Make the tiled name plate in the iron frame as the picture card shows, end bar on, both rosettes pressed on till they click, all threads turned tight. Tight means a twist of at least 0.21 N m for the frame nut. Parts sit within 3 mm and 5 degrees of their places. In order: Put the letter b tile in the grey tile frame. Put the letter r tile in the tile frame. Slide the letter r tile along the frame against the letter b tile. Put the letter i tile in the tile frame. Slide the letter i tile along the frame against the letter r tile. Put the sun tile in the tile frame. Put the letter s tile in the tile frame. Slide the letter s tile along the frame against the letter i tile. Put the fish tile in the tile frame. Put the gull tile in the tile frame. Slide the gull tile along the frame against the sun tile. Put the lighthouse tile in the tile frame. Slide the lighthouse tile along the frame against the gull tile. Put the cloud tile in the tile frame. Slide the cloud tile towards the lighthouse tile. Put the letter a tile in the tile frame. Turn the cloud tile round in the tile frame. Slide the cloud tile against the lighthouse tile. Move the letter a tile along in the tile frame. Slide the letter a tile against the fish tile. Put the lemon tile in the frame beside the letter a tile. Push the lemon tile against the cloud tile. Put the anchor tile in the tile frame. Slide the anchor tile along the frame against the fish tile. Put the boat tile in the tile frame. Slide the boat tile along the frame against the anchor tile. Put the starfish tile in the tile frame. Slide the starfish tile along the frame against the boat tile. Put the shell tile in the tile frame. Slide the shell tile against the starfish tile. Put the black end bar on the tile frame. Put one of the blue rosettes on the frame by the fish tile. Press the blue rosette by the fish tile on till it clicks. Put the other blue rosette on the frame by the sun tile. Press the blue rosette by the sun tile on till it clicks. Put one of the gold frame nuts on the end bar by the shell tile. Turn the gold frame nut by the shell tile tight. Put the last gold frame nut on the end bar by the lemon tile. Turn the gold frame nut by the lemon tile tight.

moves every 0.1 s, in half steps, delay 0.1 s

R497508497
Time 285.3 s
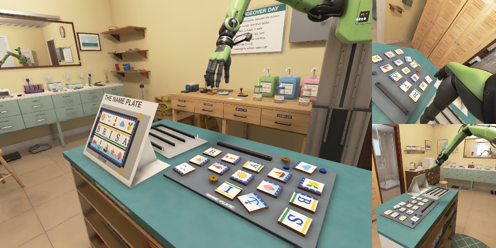C519 R535524434500600500448500415096t515488623i521606624m504606625r487607622e578425495

B500500494
B500500479
R496506498 B500500460
R495506502 B500500447
R494506504 B500500444
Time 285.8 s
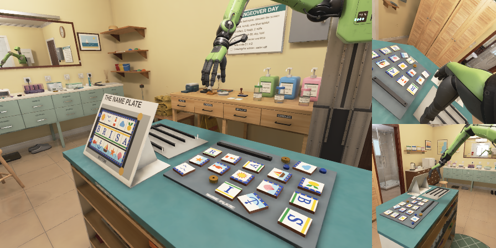C519 R531524447500600500442500419096t515488623i521606624m504606625r487607622e578425502

B500500452
B500500470
B503500489
R497508489 B514500500
R495508488 B531500503
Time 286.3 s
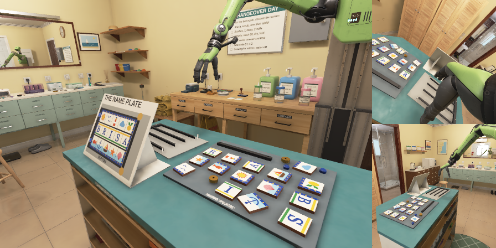C519 R526523468500600500433500426096t515488623i521606624m504606625r487607622e580425519

R490512489 B545500502
B553500501
B554500501
B548500500
B534500500
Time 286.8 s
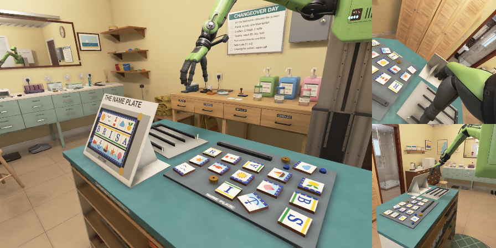C519 R510524448500600500433500426096t515488623i521606624m504606625r487607622e565425502

B517500500
B505500504
B499500511
B499500521
R489512493 B499500531
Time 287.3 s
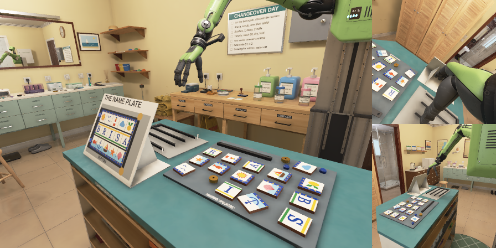C519 R507523441500600500434500424096t515488623i521606624m504606625r487607622e559425494

B500500541
R493510489 B500500550
B500500557
B500500565
R502504496 B500500570
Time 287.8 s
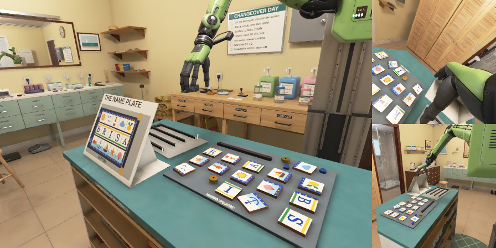C519 R514524411500600500448500415096t515488623i521606624m504606625r487607622e557425474

B500500576
B500500580
B500500583
R501506496 B500500585
B500500586
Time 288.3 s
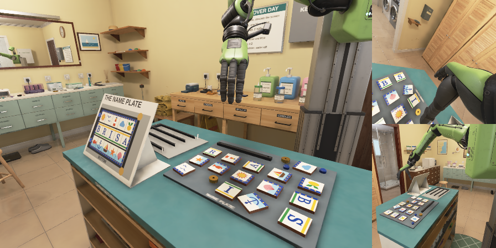C519 R533524370500600500471500404096t515488623i521606624m504606625r487607622e561425440

B500500586
B500500584
B500500581
B500500577
B500500572
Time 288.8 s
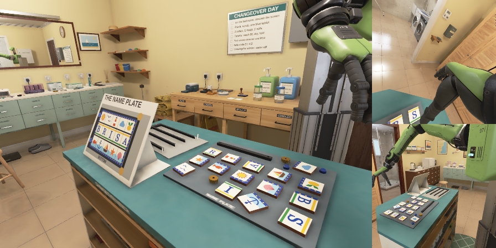C519 R575524327500600500504500400096t515488623i521606624m504606625r487607622e576425404

B500500567
B500500560
B500500551
R495506498 B500500543
B500500536
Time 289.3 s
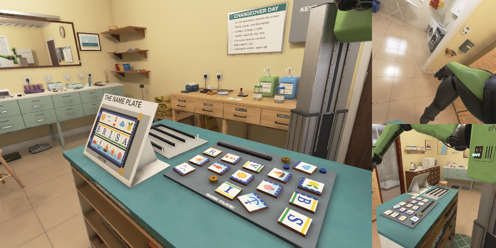C519 R608524307500600500525500403096t515488623i521606624m504606625r487607622e593425382

B499499527
B499499516
R496506499
hold
R497508497
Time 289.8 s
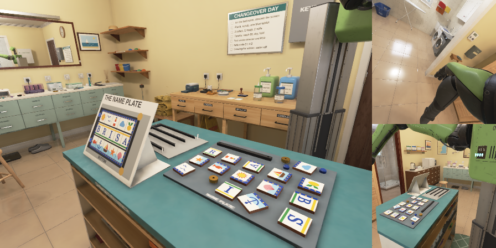C519 R619524303500600500531500405096t515488623i521606624m504606625r487607622e601425375

hold
hold
hold
hold
hold
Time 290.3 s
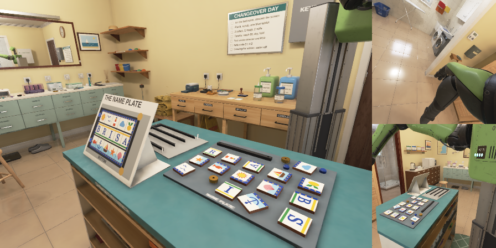C519 R619524303500600500531500405096t515488623i521606624m504606625r487607622e600425375

R491492484494502500500 B500500500
R482476468488504501500
R464450448478508502500
R448430434468514505500
R435414427462518507500
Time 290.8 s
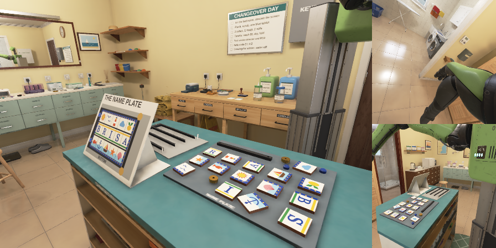C519 R613516295498599489527490404096t515488623i521606624m504606625r487607622e599424377

R428408429462520507500
R423404437462520507500
R421402444462520507500
R417400451462522507500
R414398460464522506500
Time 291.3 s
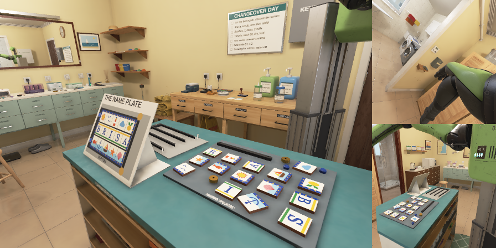C519 R594489278488590458512460409096t515488623i521606624m504606625r487607622e593421383

R413398471464524506500
R408398479466524506500
R405400488467526508500
R403400497466528506500
R402404507468528505500
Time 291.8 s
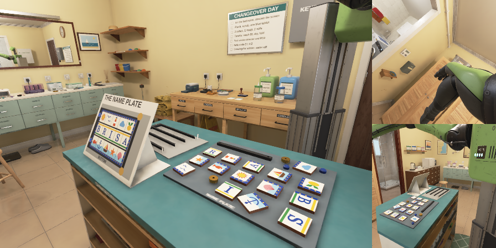C519 R570461272472573438496434425096t515488623i521606624m504606625r487607622e588420389

R400406514468528505500
R397408524470530503500
R397414532470532503500
R398420542471532502500
R396424551471532502500
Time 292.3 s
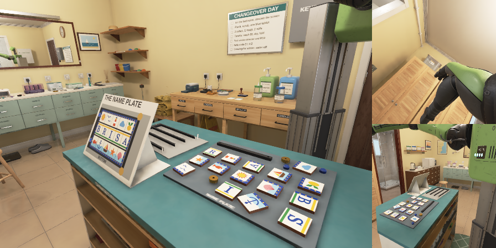C519 R544435277452554430481416448096t515488623i521606624m504606625r487607622e583421395

R395432562473534500500
R395438570473536500500
R396448578474536497500
R397454584476538497500
R399464592477538494500
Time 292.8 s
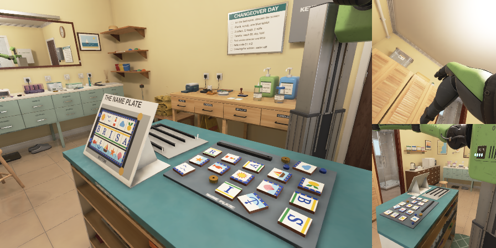C519 R517417295433539437468408477096t515488623i521606624m504606625r487607622e578424401

R404472599477540494500
R406482606476540490500
R409492610478540490500
R416504614480540487500
R421514616482542487500
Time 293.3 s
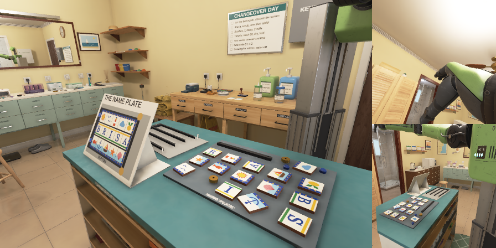C519 R491411321417535457458410509096t515488623i521606624m504606625r487607622e574429406

R426526619483544484500
R433538619484542482500
R443550619486542479500
R450560621485544477500
R459572618486544475500
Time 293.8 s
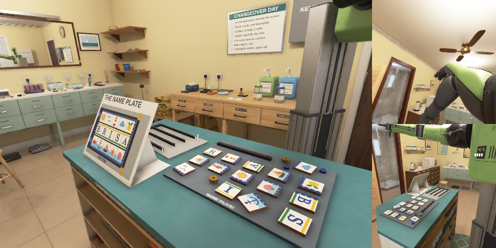C519 R473419352412545484453421538096t515488623i521606624m504606625r487607622e571435408

R470580613488542472500
R481592606489540470500
R492598600489540468500
R504606593490540465500
R515610587491538463500
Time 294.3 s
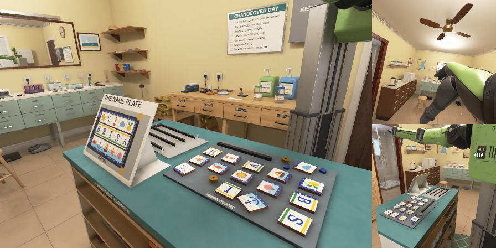C519 R467442380425566508453439564096t515488623i521606624m504606625r487607622e570442409

R526612576493536460500
R535606563495532462500
R533584542497524470500
R524554526498516480500
R514526513499508490500
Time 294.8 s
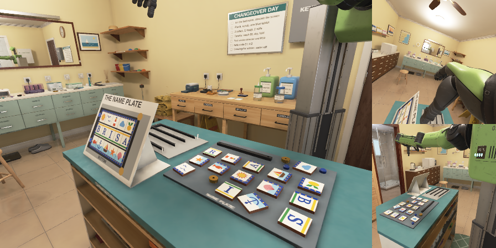C519 R474468396453586521456457579096t515488623i521606624m504606625r487607622e570448407

hold
hold
R501502502
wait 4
R501504502
hold
hold
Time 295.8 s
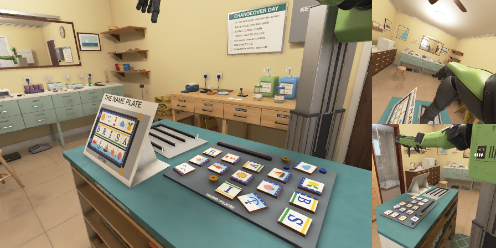C519 R475470397456587522457458580096t515488623i521606624m504606625r487607622e570449407

hold
Rm500499500
Ri498500500m500485500r500492501
Ri496500500m500453485r500462496
Ri495500500m501445465r502437471
Rm502458453r502446450
Ri498500500m502482464r503472454
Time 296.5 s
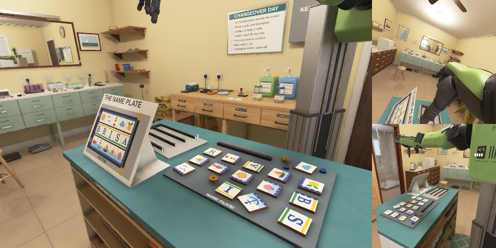C519 R475470397456587522457458580081t515488623i517606624m504561611r487567616e570449407

Rr501495472
Rr500500490
Rr500501495
R502508493500498500500t500508501i500492501
R502516479502492499500t500512501i500489501
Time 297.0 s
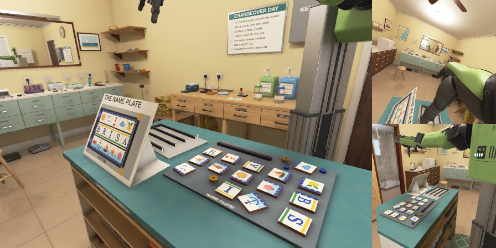C519 R475470397456587522457458580072t515488623i516605624m506544575r490540567e570449407

R506534450505484496500t500513501i500488501
R517556420511474495500t500513500i500488500
R525572399512466492500t500506501i500492501m500500499
R533582392514462492500t501521499i501478499m500500497r500500498
R540586395512462492500t500506500i500495500m500500499r501500500
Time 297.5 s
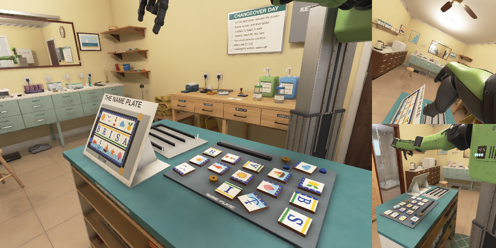C519 R479480382455587520443455568045t515505625i516587625m506543575r490540566e572456404

R546590401512462492500t501520498i501482498m500500498r500500498
R552592406512462490500t499492500i499510500m500500502r500500501
R557594411511462488500
R563596415509464489500
R568596420509464489500
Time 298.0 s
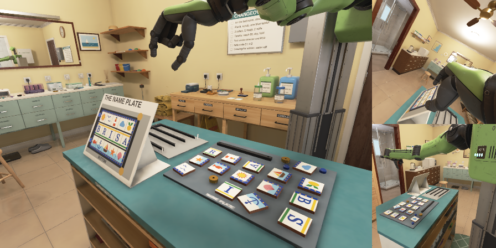C519 R491503357456589515421454540035t515513625i515582625m506543574r490540565e576471400

R574596426509466487500
R581596433509466487500
R586598438507466488500
R590598443507466488500
R594596450506468486500
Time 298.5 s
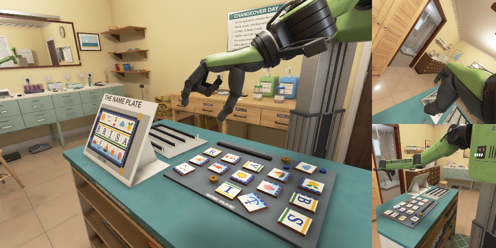C519 R512527339462592510408461509042t515508624i515586625m506544575r490540566e582485401

R598594457506468486500
R603592462506468486500
R606590465506468484500
R611588472504470484500
R614584477503470482500
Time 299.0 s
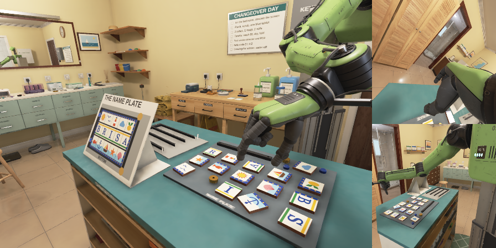C519 R538550329471596506406473480042t515508624i515586625m506544575r490540566e588498404

R618582485501470483500
R621578488501470483500
R624574496501472483500
R620566499501474483500
R602554502500478485500
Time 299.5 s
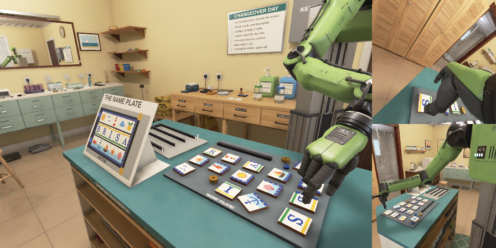C519 R569569326485599502412487455042t515508624i515586625m506544575r490540566e596511410

R575540501499484488500
R546524501
R522514498499498496500
R508510498
R503508497500500500500
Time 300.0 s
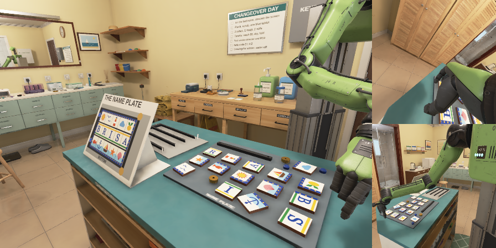C519 R585577327493600500417494445042t515508624i515586625m506544575r490540566e601516414

hold
hold
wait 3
R503508497
R503508497500500500500
hold
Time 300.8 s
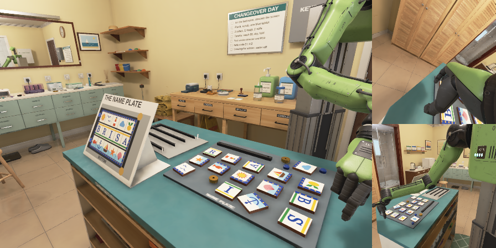C519 R586577327494600500417495445042t515508624i515586625m506544575r490540566e601516414

hold
B500500502
B500500510
B500500524
R505506496 B500500540
B500500553
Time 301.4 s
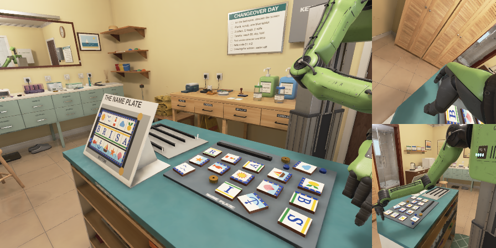C519 R592577323494600500419495441042t515508624i515586625m506544575r490540566e603516411

R507504496500498500500 B500500563
R506504497 B500499571
R504504497 B500499575
B501499577
B501499574
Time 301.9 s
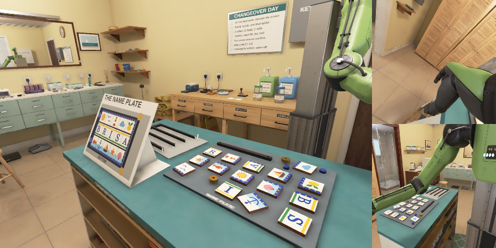C519 R630577305494600498436495423042t515508624i515586625m506544575r490540566e619516395

B501499569
B500499560
B500499548
B500499534
R500506502 B501499518
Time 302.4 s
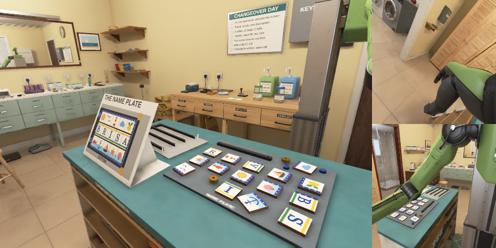C519 R667577298494600497454495411042t515508624i515586625m506544575r490540566e638516382

R500506500500502500500 B498499506
R500506500 B489499499
B476499497
B464500493
B453500490
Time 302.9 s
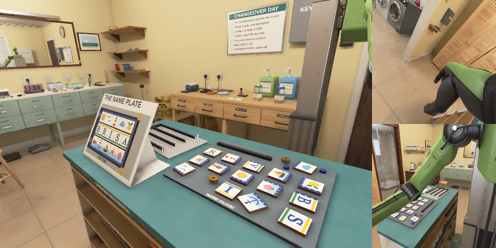C519 R669578301494600498457495410042t515508624i515586625m506544575r490540566e639516383

B443500490
B436501491
B433501490
B432501492
B434501493
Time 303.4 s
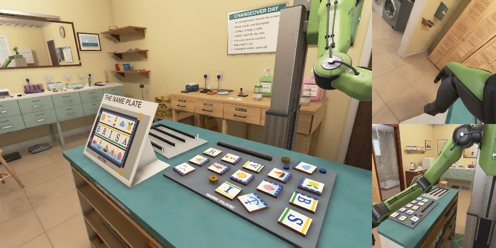C519 R644577320494600497455495411042t515508624i515586625m506544575r490540566e615516403

B438501493
B445501494
B454501496
B465501497
B477501498
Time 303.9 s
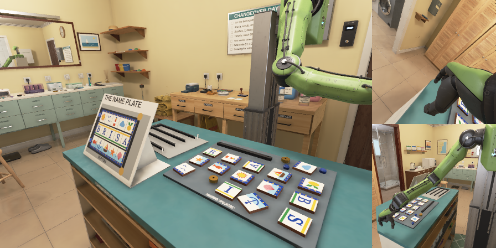C519 R619577341495600497454495411042t515508624i515586625m506544575r490540566e592516424

B490501498
B498501490
B501501475
R502506498 B501501456
B501501443
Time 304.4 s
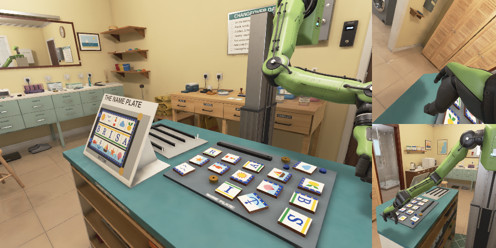C519 R607577345494600498449495414042t515508624i515586625m506544575r490540566e584516430

R495504503 B500501439
B500501444
B500501457
R508506498 B500501476
R508506498
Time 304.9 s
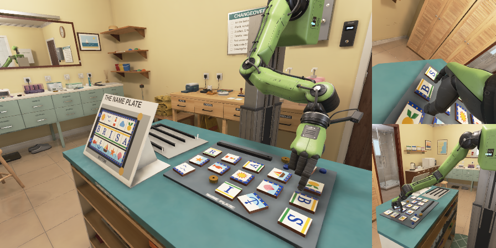C519 R574577353494600499434495425042t515508624i515586625m506544575r490540566e568516440

R508504498
hold
hold
hold
hold
B500500500
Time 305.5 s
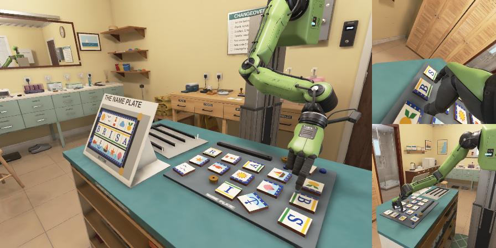C519 R574577353494600499434495425042t515508624i515586625m506544575r490540566e567516441

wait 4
R502512490502500500500
R500520480504500500500
R499530468506498500500
R497534464508498500500
R499532474506498498500
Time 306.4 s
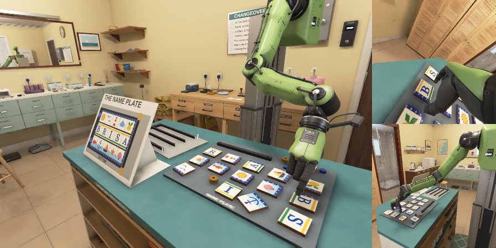C519 R573580350494600501434497425042t515508624i515586625m506544575r490540566e571516438

R502526486
R502524496498500496500
R502524498494500496500
R502524500496500496500
R502520500498500498500
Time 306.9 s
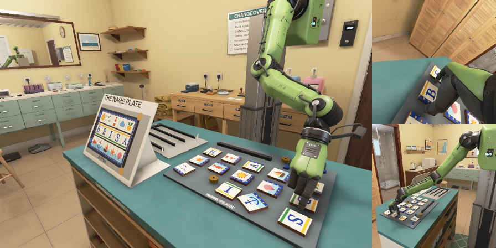C519 R573586346497600503435500424042t515508624i515586625m506544575r490540566e576516434

R504512498498500498500
hold
hold
Rt500505500i500495500
Rt500506500i500492500
Ri501495500m500500499
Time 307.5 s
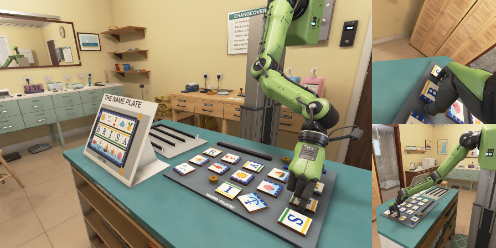C519 R573588346498600501435500424042t514508624i515586625m506544575r490540566e576517434

Rt501510500i501491500m500500497r500500497
Rt501510500i501492500
Rt501509499i500492499m500500497r500500497
R500510500t501509499i500492499m500500497r500500497
Rt502510499i501492499m500500497
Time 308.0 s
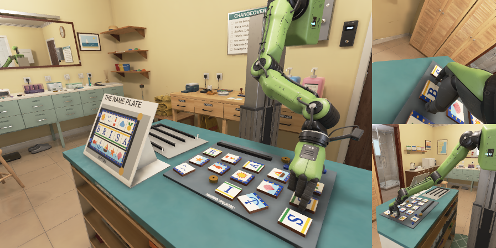C519 R573588346499600501435500424034t514513624i515579625m506544571r490540563e576517434

Rm500500497r500500497
R500508500
R500496500500500502500t501510499m500500497r500501497
R500482500500502504500
R498468500498502506500i500491499m500500497r500501498
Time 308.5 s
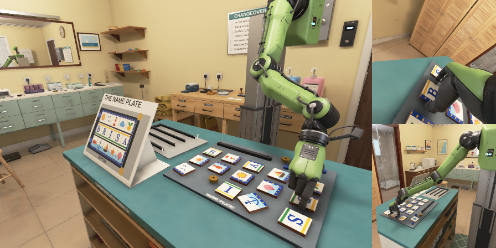C519 R573587347498600501435499424033t515514624i515579625m506544567r490541558e576517434

R492466502496500506500
R464474501494494510500m500501498r500501499
R432484499492488516500
R398486502490482522500
R378482507491474526500
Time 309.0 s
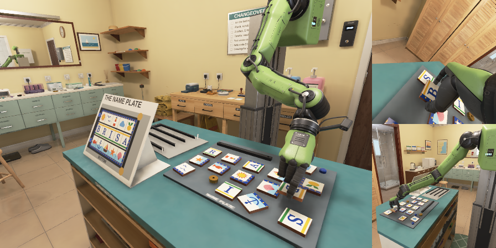C519 R562579347488599496439490421033t515514624i514579625m506545564r490542557e567514437

R370476513491466530500
R370476523495458532500
R379482539503450532500
R391494552513446530500
R407504566521442524500
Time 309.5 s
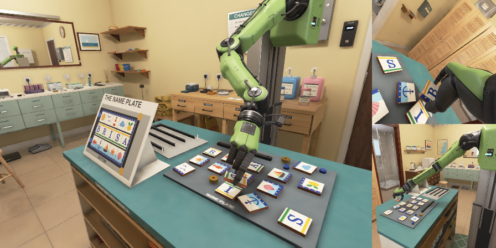C519 R528572352466593485476476406033t515514624i514579625m506545564r490542556e544499445

R424512574526442517500
R442516577530442511500t499509499i502491499m500500499r500501499
R452514579532444507500
R462510577532446501500
R466508579532448495500
